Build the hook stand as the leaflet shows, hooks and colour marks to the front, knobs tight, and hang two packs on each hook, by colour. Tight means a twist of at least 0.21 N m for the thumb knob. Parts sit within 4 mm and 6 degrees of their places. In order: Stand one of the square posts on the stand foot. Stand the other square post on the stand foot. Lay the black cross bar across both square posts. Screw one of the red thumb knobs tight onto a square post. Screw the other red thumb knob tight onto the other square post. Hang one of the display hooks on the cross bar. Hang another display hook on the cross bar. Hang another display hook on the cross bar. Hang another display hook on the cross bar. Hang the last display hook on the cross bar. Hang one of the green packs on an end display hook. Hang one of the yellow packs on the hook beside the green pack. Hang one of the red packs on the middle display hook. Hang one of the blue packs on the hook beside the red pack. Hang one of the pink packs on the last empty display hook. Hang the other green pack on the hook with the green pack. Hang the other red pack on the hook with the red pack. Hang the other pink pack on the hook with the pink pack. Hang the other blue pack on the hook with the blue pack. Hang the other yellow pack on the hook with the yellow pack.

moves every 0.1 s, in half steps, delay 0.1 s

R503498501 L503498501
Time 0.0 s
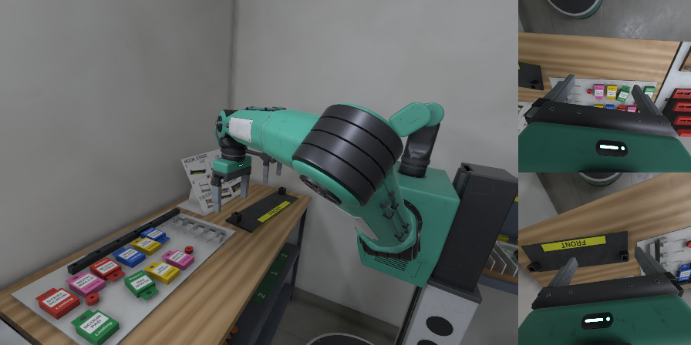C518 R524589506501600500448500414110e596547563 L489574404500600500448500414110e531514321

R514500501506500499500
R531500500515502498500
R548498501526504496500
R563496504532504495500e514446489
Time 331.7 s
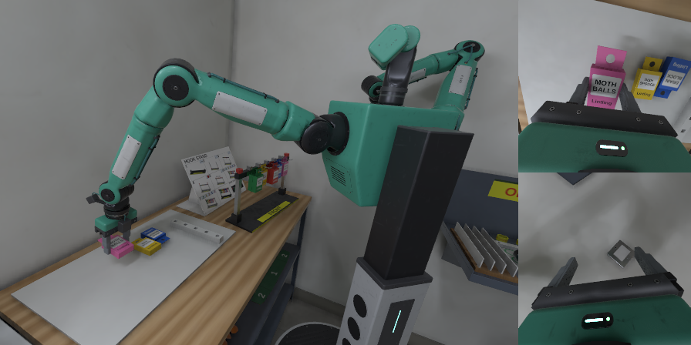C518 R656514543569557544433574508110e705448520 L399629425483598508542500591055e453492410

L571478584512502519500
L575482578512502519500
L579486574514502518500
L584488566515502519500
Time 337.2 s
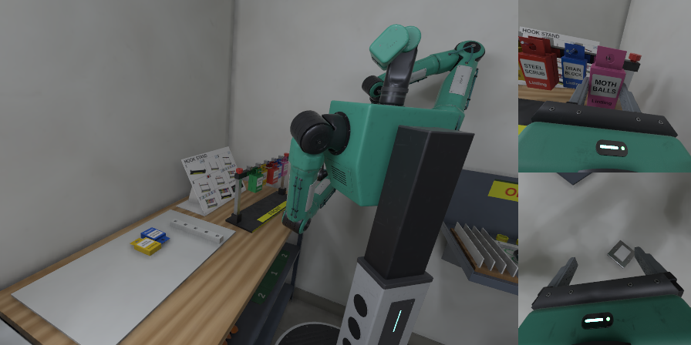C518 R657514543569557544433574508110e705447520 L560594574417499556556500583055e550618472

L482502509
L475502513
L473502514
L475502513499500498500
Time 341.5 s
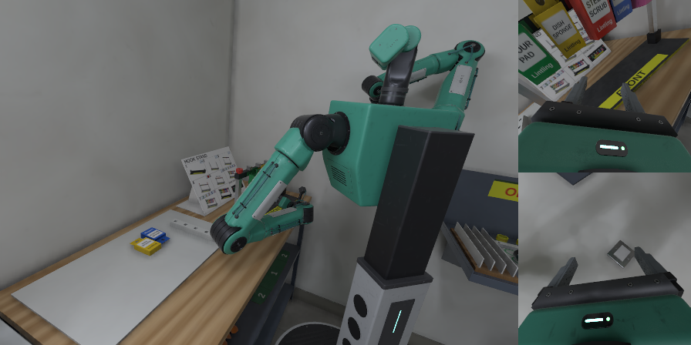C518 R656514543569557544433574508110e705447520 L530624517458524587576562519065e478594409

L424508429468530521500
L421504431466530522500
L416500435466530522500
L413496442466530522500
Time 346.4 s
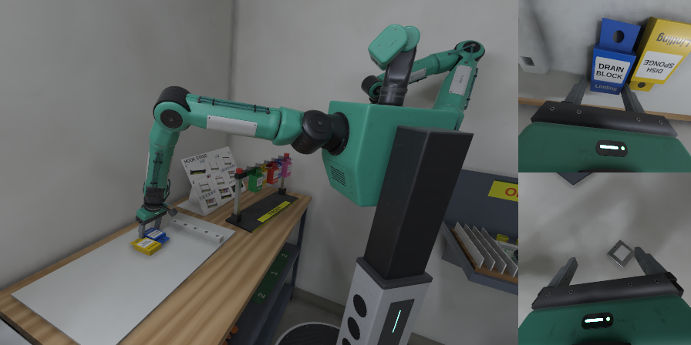C518 R656514543569557544433574508110e705448520 L400647467479597511455500411065e446515423

hold
hold
L502498499500498500497
hold
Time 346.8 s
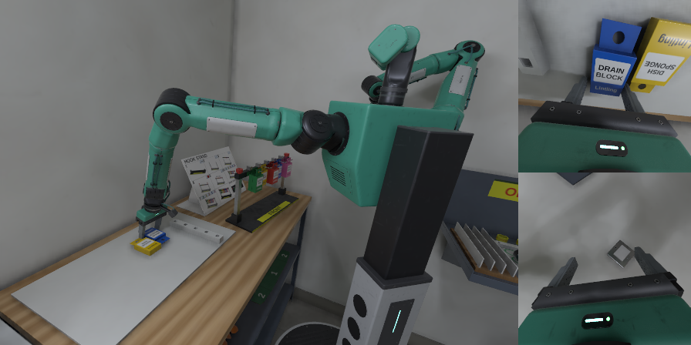C518 R656514543569557544433574508110e705448520 L400648467479597511456500410062e446516423

L503498496501500502497
hold
L504496498500500500497
hold
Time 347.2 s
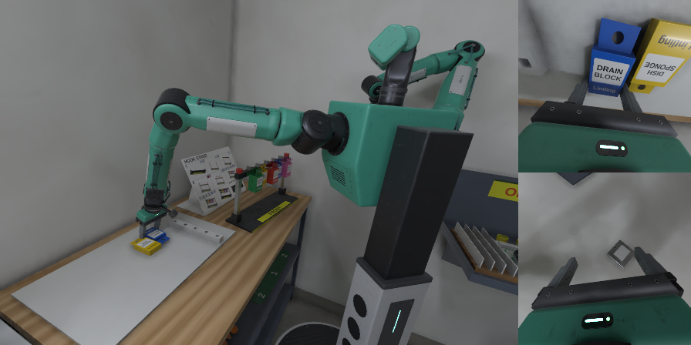C518 R656514543569557544433574508110e705448520 L400648467478597511456500410056e446515423

L502496499500500500497
hold
hold
L504486498
L504466500
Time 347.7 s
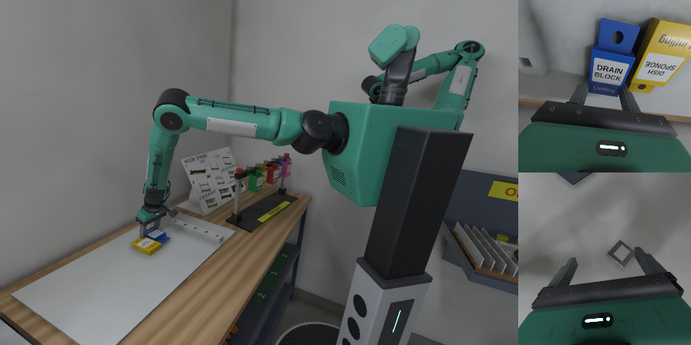C518 R656514543569557544433574508110e705448520 L400648467478597511456500410055e446514424

L517448502504496498500
L539440505511490494500
L566446506518480491500
L591460509526470484500
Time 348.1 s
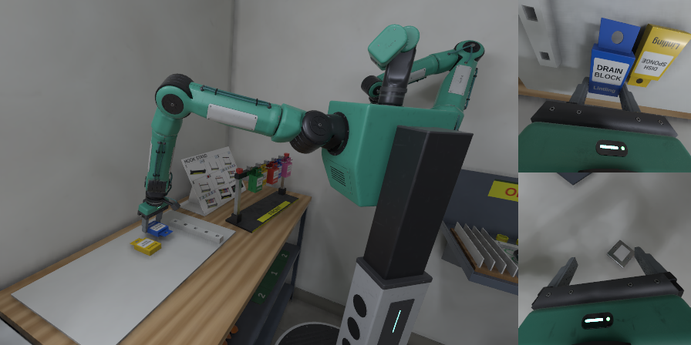C518 R656514543569557544433574508110e705448520 L406637468480597515461506408055e448499428

L606472512530464480500
L612478516532462479500
L614484515533464481500
L615486517533464481500e504488507
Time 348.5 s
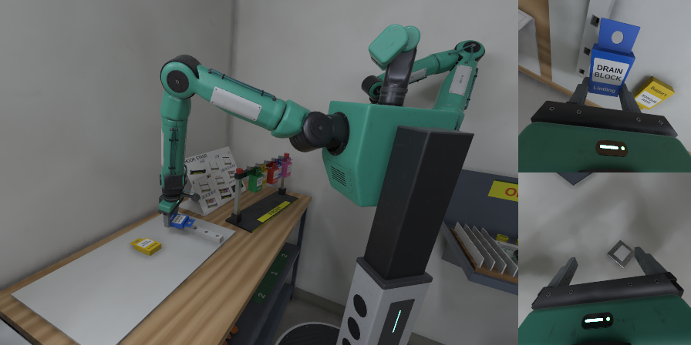C518 R656514543569557544433574508110e705448520 L428631472487594532489531406055e451490431

L614488519533462481500e499502494
L612490520533464481500
L613494517532464479500
L612496520532464479500
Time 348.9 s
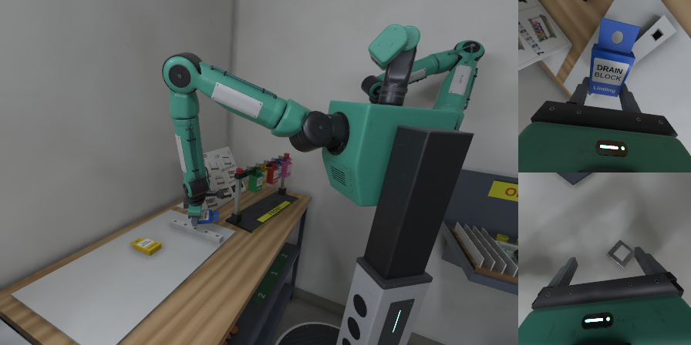C518 R656514543569557544433574508110e705447520 L449629476487586549516550415055e450491429

L609498522533464481500
L607500523533464481500
L606502526533462481500
L604502527533462481500
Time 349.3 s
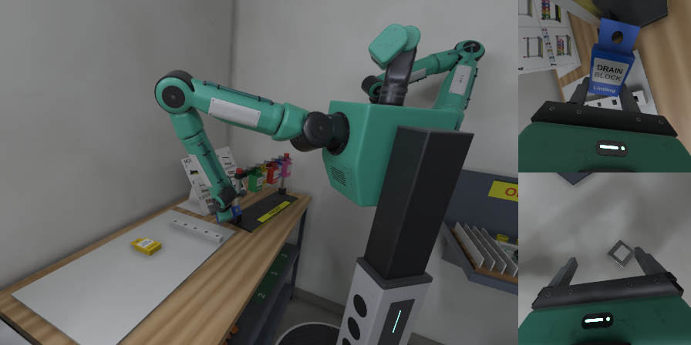C518 R656514543569557544433574508110e705447520 L475629482482573566549565442055e447512418

L605502528533464481500
L603502532534464482500
L603502536534462482500
L600502540533464481500
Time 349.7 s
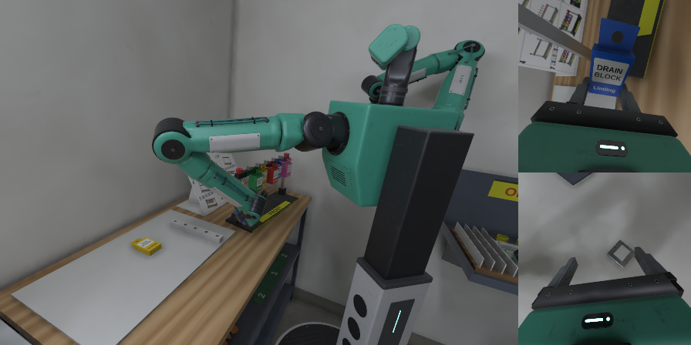C518 R656514543569557544433574508110e705447520 L495630489472560575568567472055e449539409

L598500545533464481500
L594498550533462481500
L590496555533462481500
L587490563533464481500
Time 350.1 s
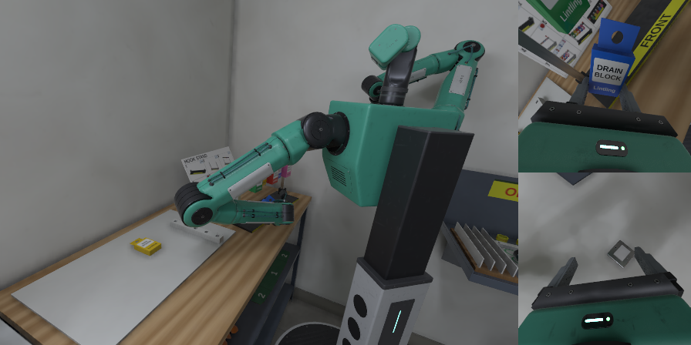C518 R656514543569557544433574508110e705447520 L515631499457546578580560509055e469580401

L581484568533464481500
L574480572531466482500
L568474577529468482500
L560468579527470483500
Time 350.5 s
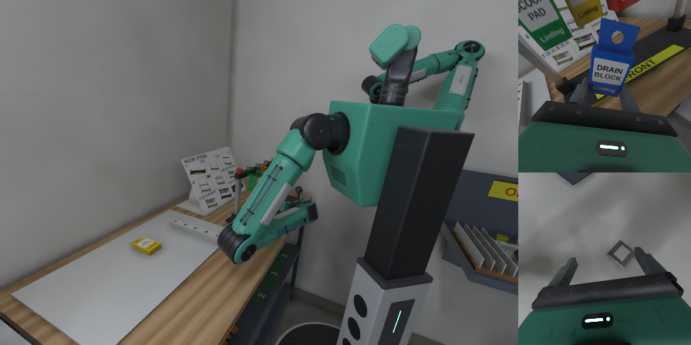C518 R656514543569557544433574508110e705447520 L534627517439533572579540547055e506614412

L550460582526470484500
L542456584524472485500
L537452587525476487500
L529450586521478489500
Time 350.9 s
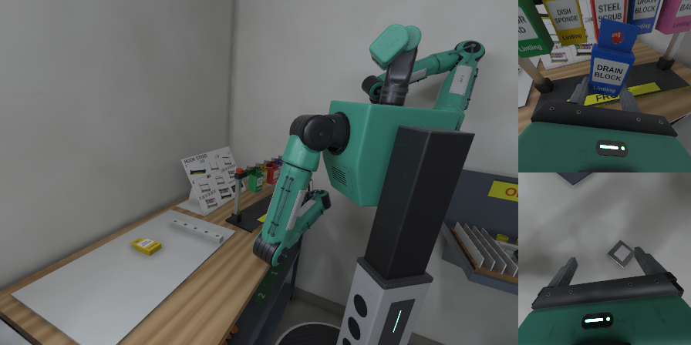C518 R657514543569557544433574508110e705447520 L543620534429528564570522568055e525622427

L521446584519480488500
L517446579517482489500e562496601
L513454563514486493500e544492583
L507468544511490494500
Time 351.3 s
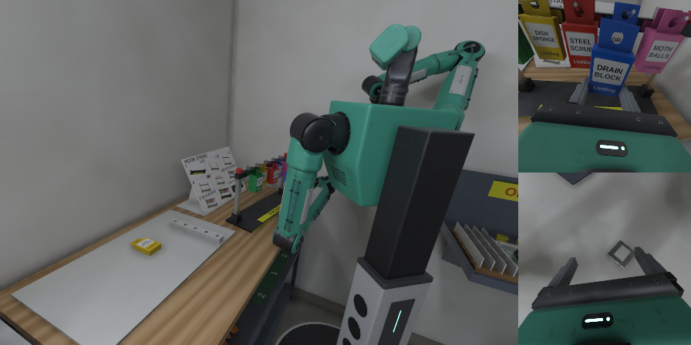C518 R657514543569557544433574508110e705447520 L548607554420525555558505582055e543623453

L503480523505494497500
L501490506502498499500
L499498498
hold
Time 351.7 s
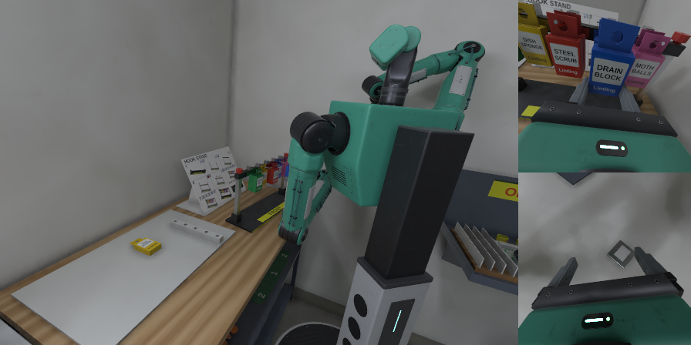C518 R657514543569557544433574508110e705447520 L549604559418524553554501584055e546622457

hold
hold
hold
L495500496
hold
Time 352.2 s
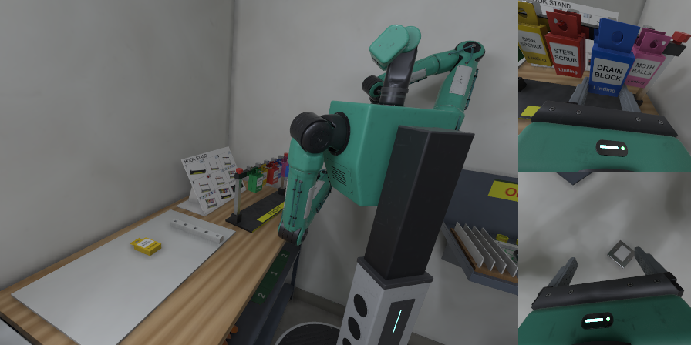C518 R657514543569557544433574508110e705447520 L549604559419524553555501584055e546622457

hold
hold
L488496504502500499500
L480494508504500498500
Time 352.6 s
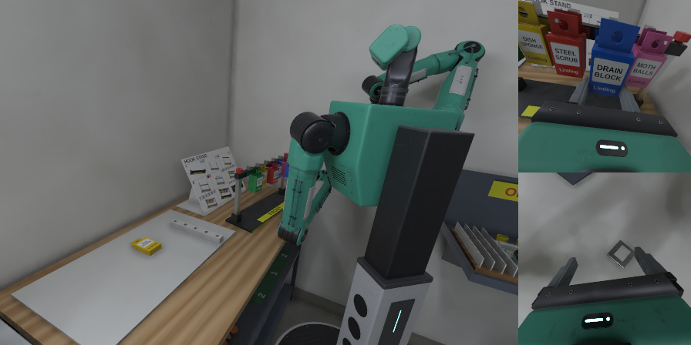C518 R657514543569557544433574508110e705447520 L549604559419524553555501584055e545623457

L476494510
L476498510502502499500
L478502509
L481504508502500499500
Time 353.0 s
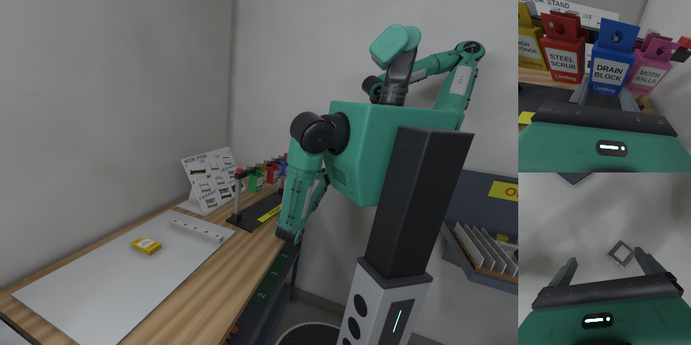C518 R657514543569557544433574508110e705447520 L543604562419524554555499583055e542622458

L484506508
L484508508
L484506508
L486504507
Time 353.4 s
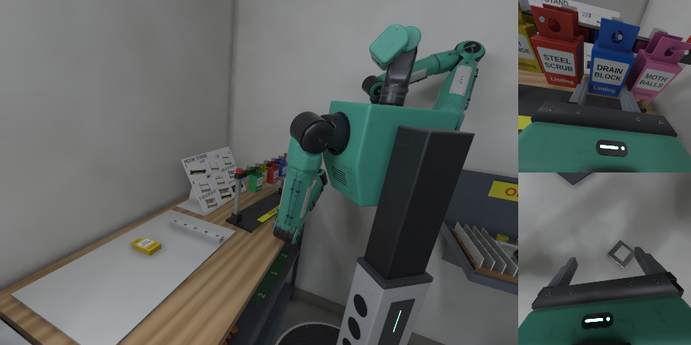C518 R657514543569557544433574508110e705447520 L540606564419524554555499583055e540622458

L492502502
hold
hold
L499498498
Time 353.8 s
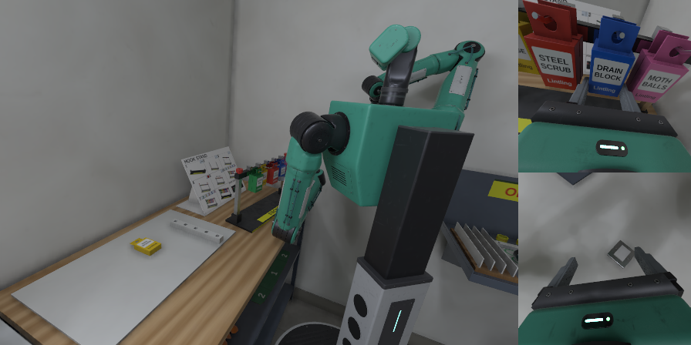C518 R657514543569557544433574508110e705447520 L539606565419524554555499583055e539622458

hold
L499498498500500500509
hold
hold
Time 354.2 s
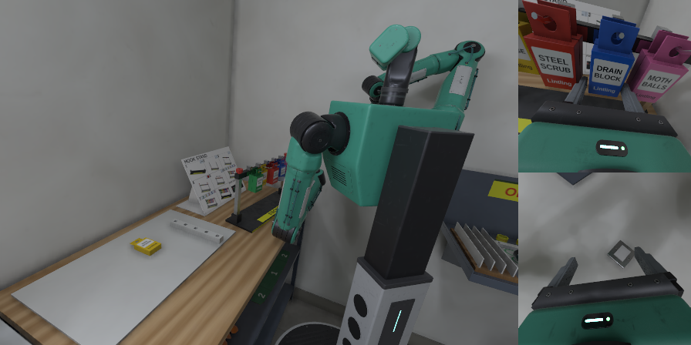C518 R657514543569557544433574508110e705447520 L539606565419524554555499583064e539622458

hold
L502498495
L515498485
L529500473
L540502461
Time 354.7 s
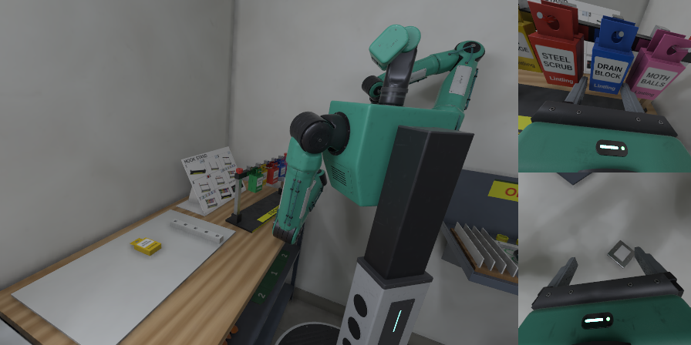C518 R657514543569557544433574508110e705447520 L542606563419524554555499583064e541622457

L537508449499500498500
L508520437497498495500
L474532425495498491500
L455538418493498488500
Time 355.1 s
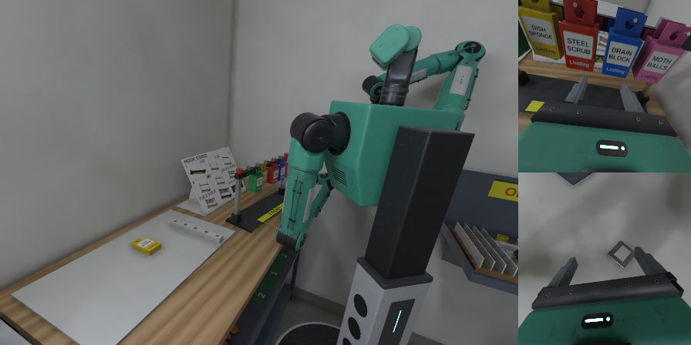C518 R657514543569557544433574508110e705447520 L545611550420528553555498584064e541624446

L447540412493498486500
L443538413491498487500e449494412
L441536413490498485500e446488413
L438532415491498482500
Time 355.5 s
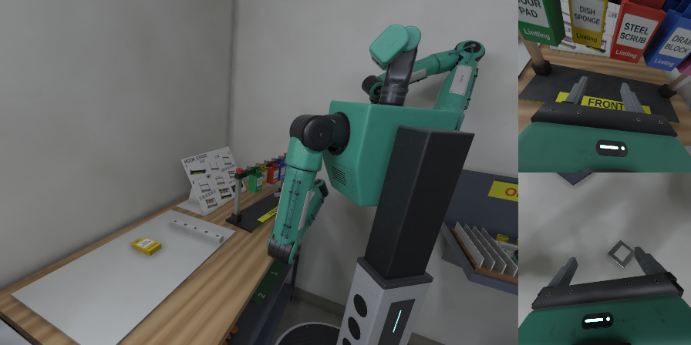C518 R657514543569557544433574508110e705447520 L535618533423538550554498584064e534624430

L433530415491498482500
L430526419489496483500
L427522421488496481500
L422516425488496481500
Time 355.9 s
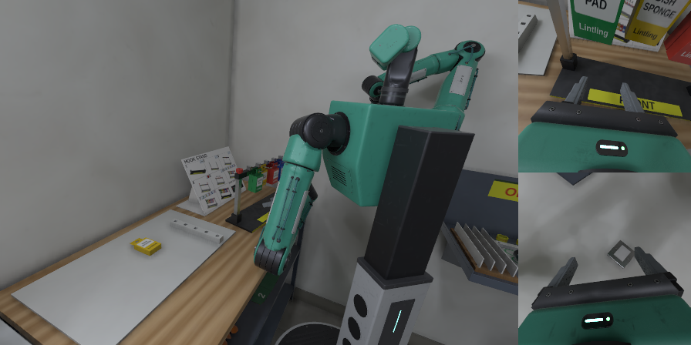C518 R657514543569557544433574508110e705447520 L518625513429554545552497586064e520616406

L420514429487498480500
L417510433489498479500
L415506436487496480500
L412502440486496478500
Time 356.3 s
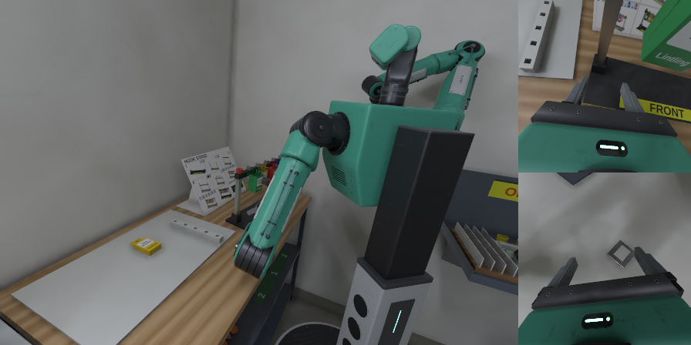C518 R656514543569557544433574508110e705447520 L500628498438569538550496587064e505603390

L412500444486496478500
L410498448486498478500e436418450
L408498449486498478500e446416454
L407498452486496478500e452420460
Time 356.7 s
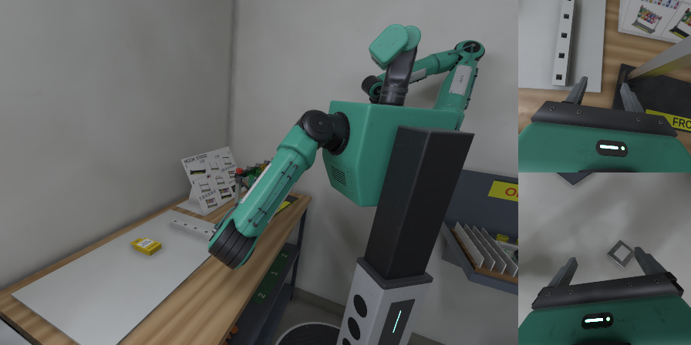C518 R656514543569557544433574508110e705447520 L480628486451582530547496588064e491585378

L408498453487496480500e461426469
L406500454487498480500e470434473
L406500454489498479500e475442479
L406502454489496479500e484462486
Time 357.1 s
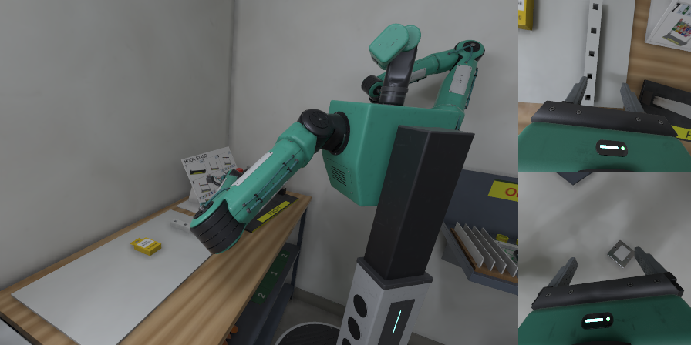C518 R656514543569557544433574508110e705447520 L462629477463590522546497589064e485573373

L409504455488496481500e502496495
L411506454488498481500e499500503
L410510453488498481500e483486507
L408514449489498483500e474478511
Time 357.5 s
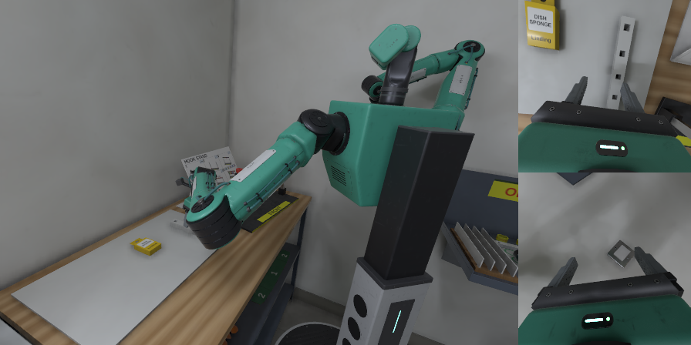C518 R656514543569557544433574508110e705447520 L440631465479597513543497590064e482568371

L410516450489498483500e473482517
L412518449489498483500e469482523
L412520449490498485500
L418522451491498487500
